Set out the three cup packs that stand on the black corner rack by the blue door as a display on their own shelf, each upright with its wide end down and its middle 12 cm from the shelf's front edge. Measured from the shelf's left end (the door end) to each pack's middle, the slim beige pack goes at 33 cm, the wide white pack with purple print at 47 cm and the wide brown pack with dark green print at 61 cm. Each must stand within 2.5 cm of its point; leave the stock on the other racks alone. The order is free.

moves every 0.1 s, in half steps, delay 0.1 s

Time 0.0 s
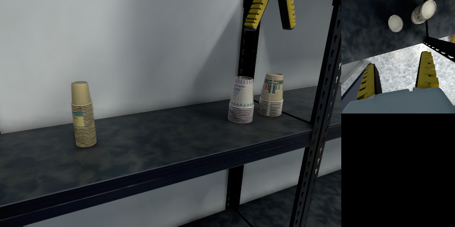C521 R563514427500600500591500541092e578457373

hold
R497506508506502503500
R493520517513506506500e520530487
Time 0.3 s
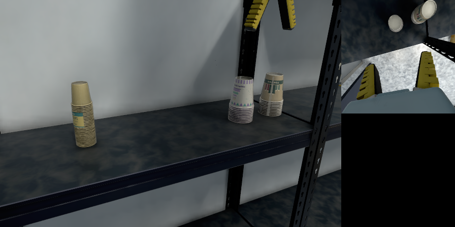C521 R562514427500600501591500541092e578457373

R490534523521510507500
R487542532529512510500
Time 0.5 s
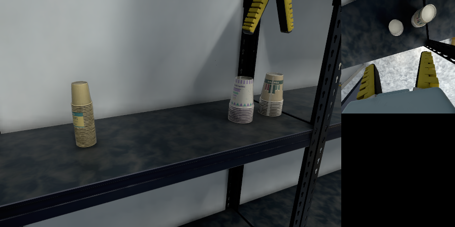C521 R562516429498600505592500539092e579459372

R487548532534514513500
R493548533536514514500
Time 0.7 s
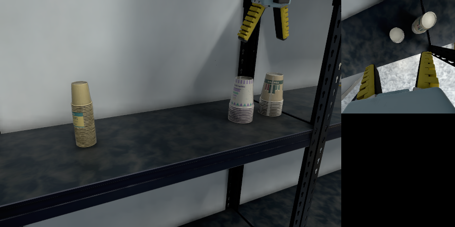C521 R560521433494598518594499534092e581464369

R498554524537514512500e527576443
R500558512539516512500e529576432
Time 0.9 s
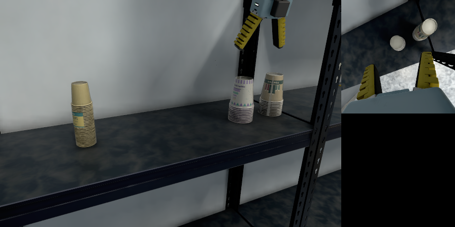C521 R560525436492596527595499530092e583469365

R502560502539514510500e526566425
R502560500537514508500
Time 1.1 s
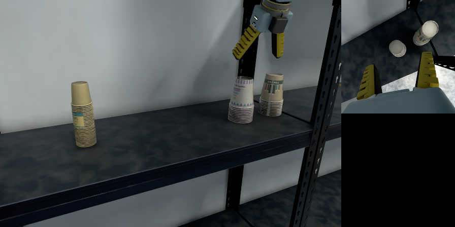C521 R560534438490590543597499522092e586478358

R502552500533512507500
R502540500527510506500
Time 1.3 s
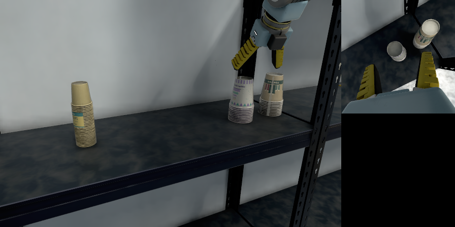C521 R560540438491583555598499517092e587484351

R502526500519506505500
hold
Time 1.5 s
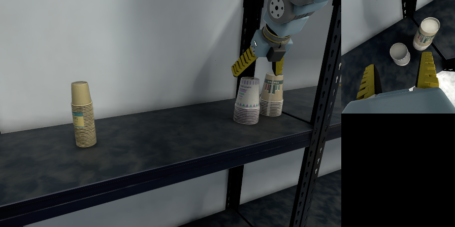C521 R560544438491578562599500514092e588489346

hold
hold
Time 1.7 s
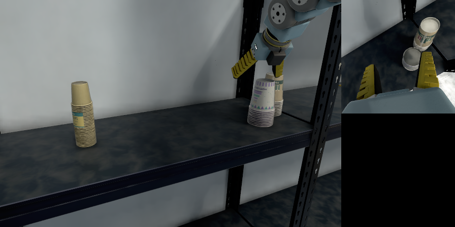C521 R560544438491577563599500514092e588491345

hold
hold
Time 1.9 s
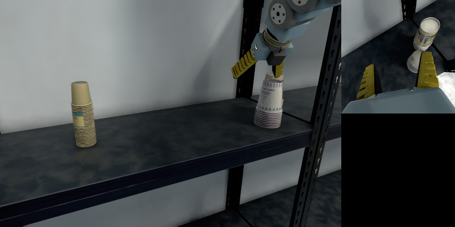C521 R560544438491577564599500514092e588491344

R510498489500508500500
R522496477500518500500
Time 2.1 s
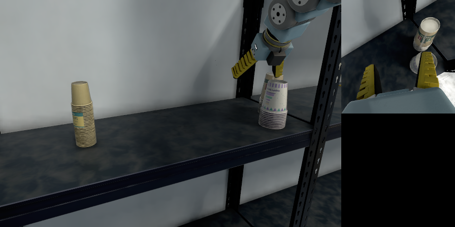C521 R560544438492577564599500513092e588491344

R535502469500526500500
R545508472500530500500
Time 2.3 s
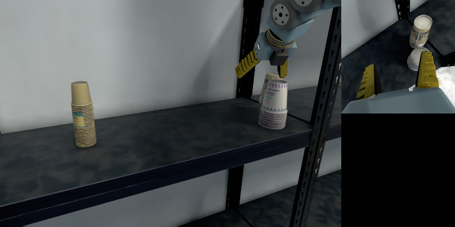C521 R562544436495576564600500507092e589491342

R545520483500532500500
R543534496500532500500
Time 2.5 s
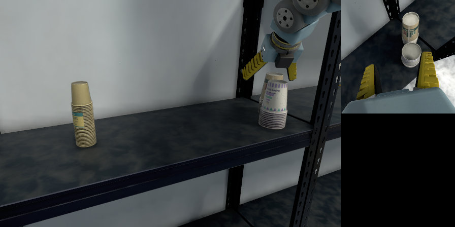C521 R568545432505576564600500493092e590492339

R533538509500530500500
R524538516500526500500
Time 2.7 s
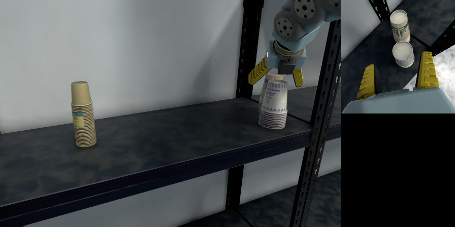C521 R572548432510576564599500484092e588495338

R515536521500518498500
R513536522500510498500
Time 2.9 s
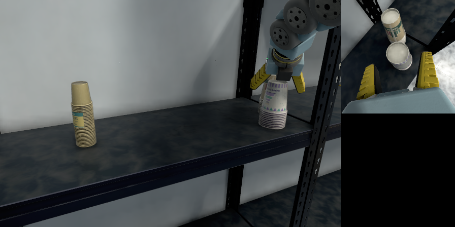C521 R575553434516576563597501474092e585498340

R507532521
R507530517500502500500
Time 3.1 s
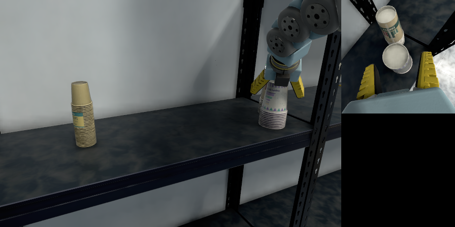C521 R577558437519576562595500470092e582500342

R504522513
R503514509
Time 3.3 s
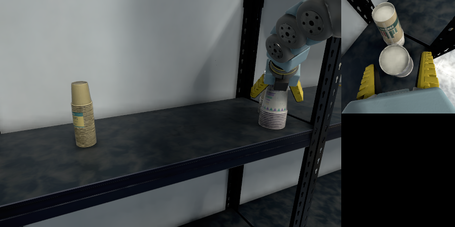C521 R577561438519576562595501469092e580501344

R499504506
R499500504
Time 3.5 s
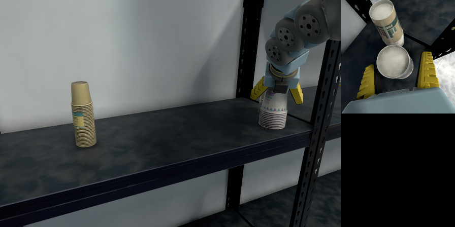C521 R578562439520577561595500469092e579502345

hold
R500498500500500500460
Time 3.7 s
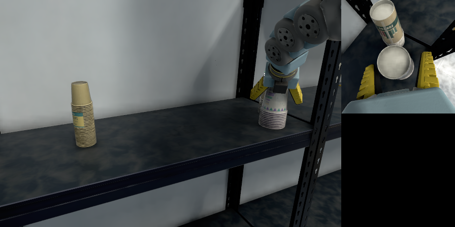C521 R577563440520576562595500469092e579502345

R500498500500500500460
R500500500500500500460
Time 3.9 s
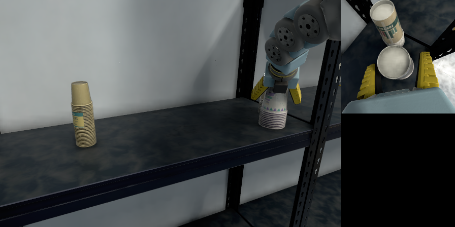C521 R577562440520576561595500469081e579502345

R500500500500500500460
R500500500500500500490
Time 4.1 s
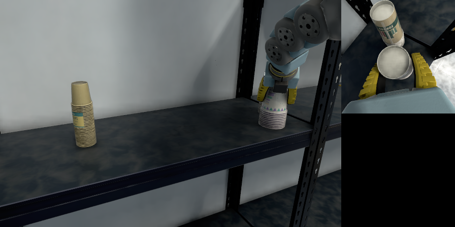C521 R577562440520576561595500469060e579502345

R500502502500500500490
R500494502500500500490
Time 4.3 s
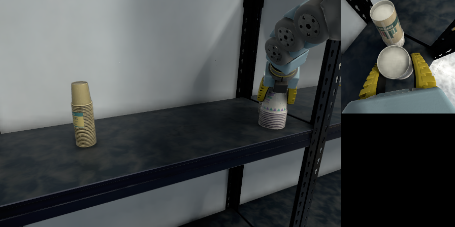C521 R577562440520576562595500469060e579502345

R500484500500500500490
R500472500
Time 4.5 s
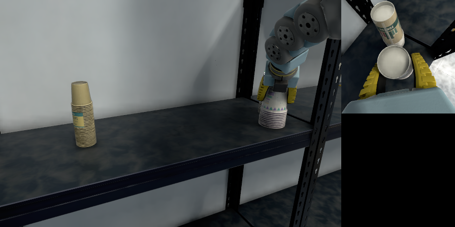C521 R577561440520576561595500469060e579501345

R500464500
R500472500
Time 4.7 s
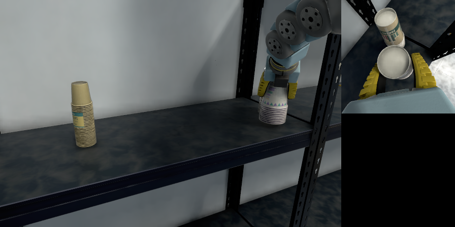C521 R577559440520576562595500469060e580500345

hold
hold
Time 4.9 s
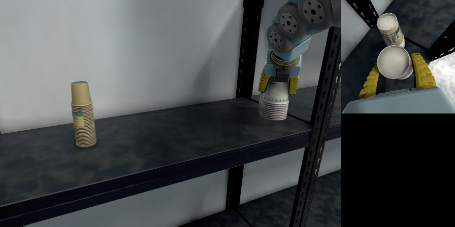C521 R577555440520576562595500469060e581499345

R500500500
hold
hold
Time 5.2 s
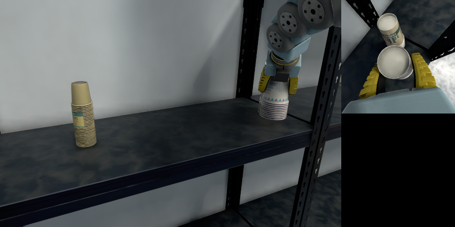C521 R577555440520576561595500469060e581499345

hold
R473498494500492500500
R444498485500486500500e494500489
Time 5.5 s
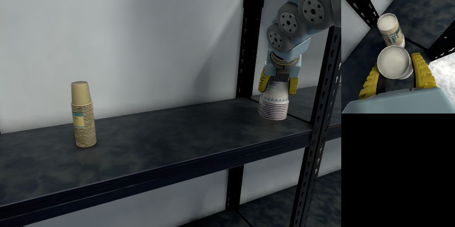C521 R577555440519576562595500470060e581499345

R420500478500480500500e488502486
R411502474498476500500e484506485
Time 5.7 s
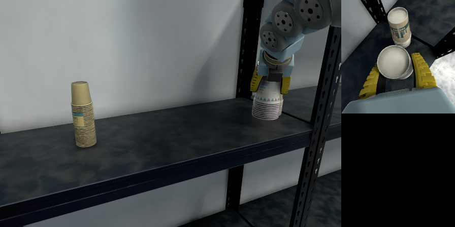C521 R569554438515576563597500476060e580499344

R403502471498474500500e480508487
R399500472500474500500e477506488
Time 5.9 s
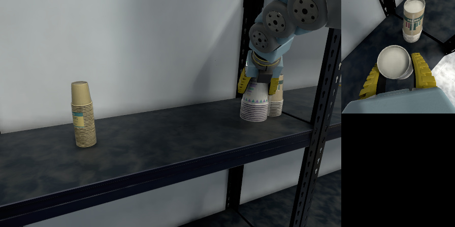C521 R561555435511576564599500483060e578499342

R397502472500474502500
R399502472498474502500
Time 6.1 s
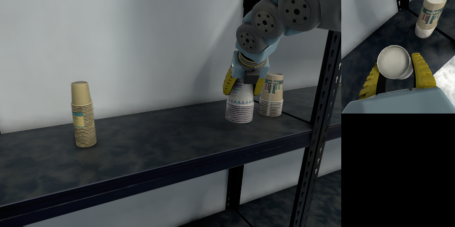C521 R547554431503576565600499496060e575500341

R399502470498474500500
R399502472500474500500
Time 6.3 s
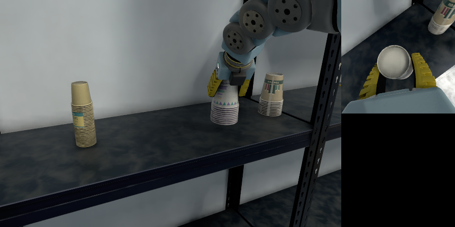C521 R536554428497576565600500506060e572501340

R407504474500476500500
R417508475500478500500
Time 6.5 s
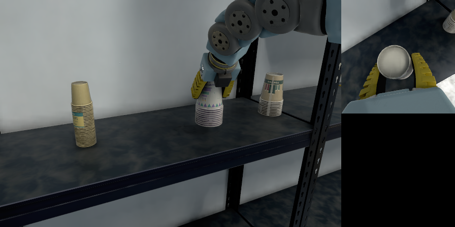C521 R524555425491576564599499515060e568502339

R426512479498480502500
R438514482498484502500
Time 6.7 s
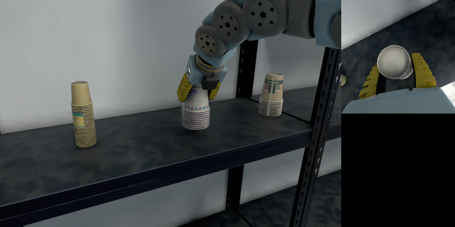C521 R515556422485576563597499523060e564503339

R453516489e476506500
R465522491e478508499
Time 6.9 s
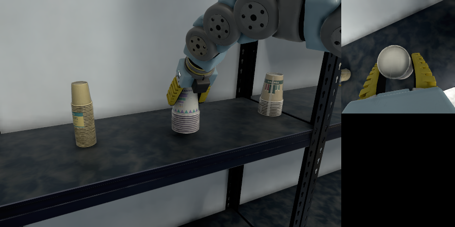C521 R510557421483577562596500528060e561504339

R483522495
R496518497500500500534
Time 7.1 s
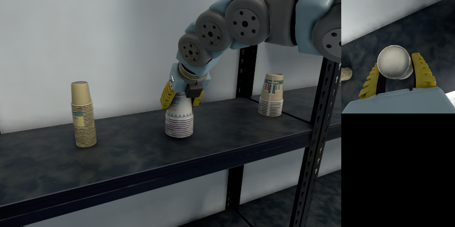C521 R506560420482576562596500528060e558505339

R500510498
hold
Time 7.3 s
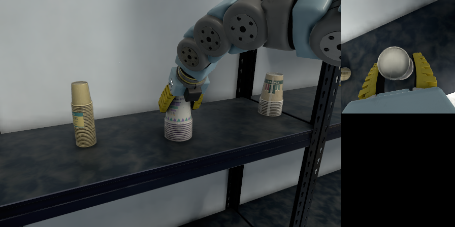C521 R506562420482577562596500528073e557506339

R500500500
hold
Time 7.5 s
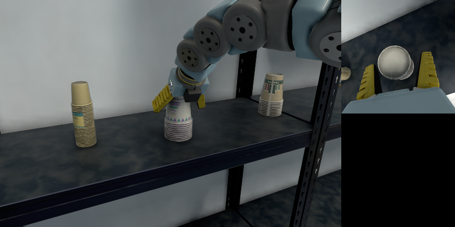C521 R505562420482576562596500528091e557506339

hold
hold
R500472498
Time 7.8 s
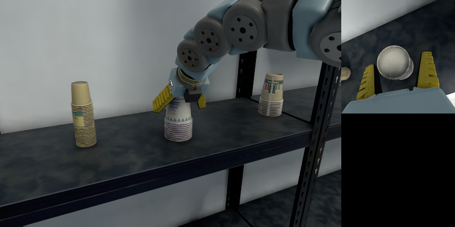C521 R506562420482577562596500528092e557506339

R505440495
R518420499500508500500
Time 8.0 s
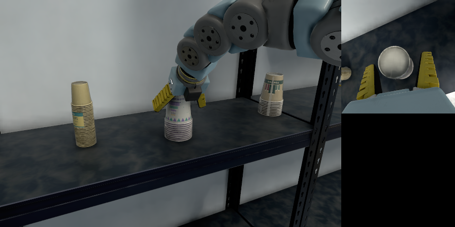C521 R506560419482576562596500528092e558505339

R536410505500518500500
R558422519500522500500
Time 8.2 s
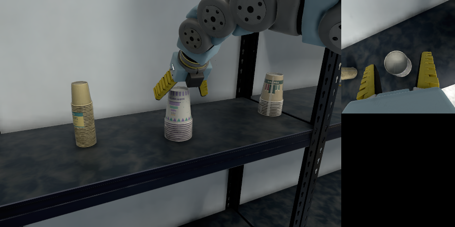C521 R507553419482576562596500528092e560502339

R580442532500522500500
R593466542500522500500
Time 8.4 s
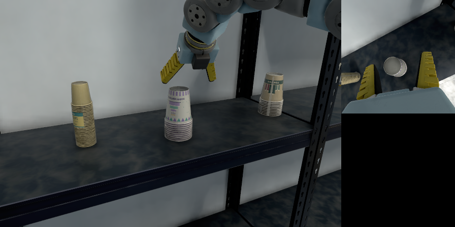C521 R511543420487576563598500520092e563498340

R600486548500522498500e537480520
R602502550500522498500e535486520
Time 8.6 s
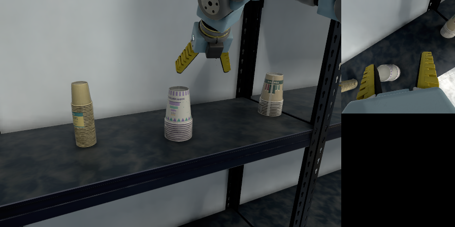C521 R524537425493576564600500510092e566496341

R602508550500522500500e532492519
R598510547500522500500
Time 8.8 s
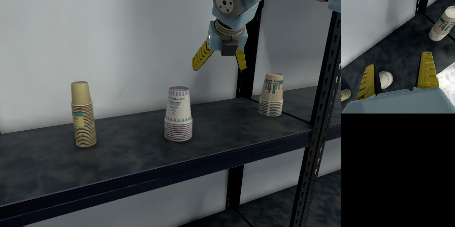C521 R532537429498576564600500504092e571494344

R600512548500524498500
R600512548502524498500
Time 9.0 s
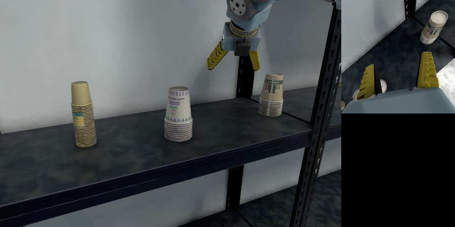C521 R546539436504577564600500493092e573494346

R600512548502522500500
R598510547500522500500
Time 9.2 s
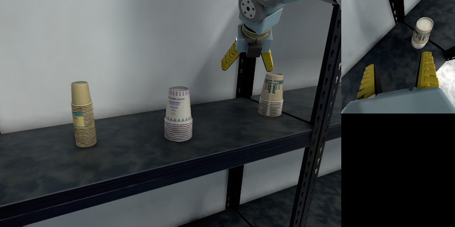C521 R557540442510577563599500484092e575493349

R594512545500522498500
R577508538502514498500
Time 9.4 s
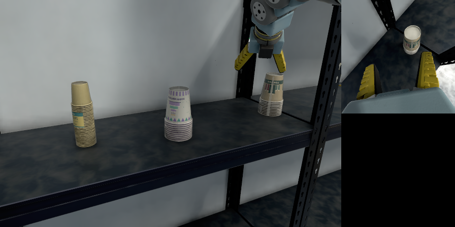C521 R568542447515577562597501476092e577493353

R561506525502506498500
R537504512
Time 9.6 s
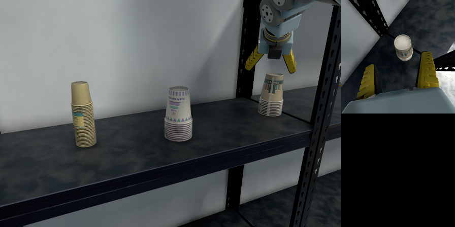C521 R576543452518577561596501471092e577492356

R512500504500502498500
hold
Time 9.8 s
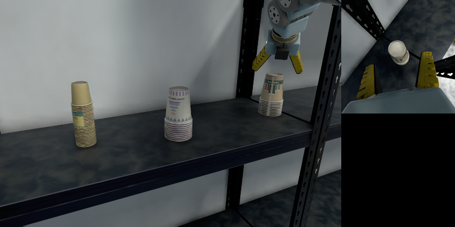C521 R581543453519577561595500470092e578491357

hold
R505524517
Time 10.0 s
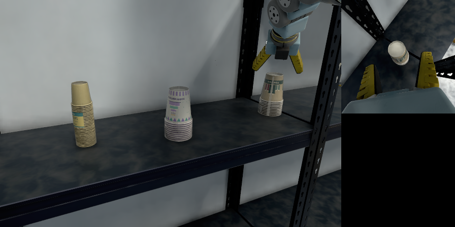C521 R581543454520577561595500469092e578491357

R511548534
R510554540
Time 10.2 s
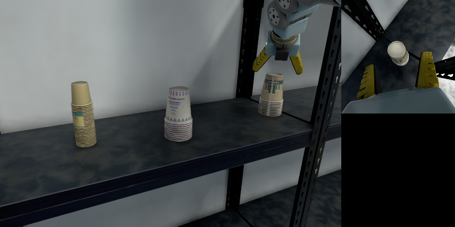C521 R582546455520577561595500469092e577492359

R511558534
R510548530
